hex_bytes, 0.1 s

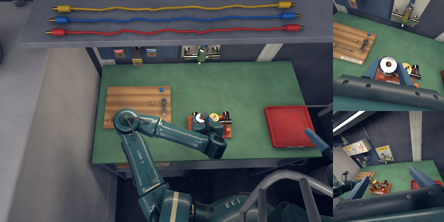R 490 608 217, -39 29 87, 92 12 37, 110. L 150 812 325, -7 66 75, 100 0 9, 49. Base. Camera 994, 0 91 40, 100 -1 0

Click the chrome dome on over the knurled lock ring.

80080080080080080000079A8E878E7D27EF82CA4E800800800
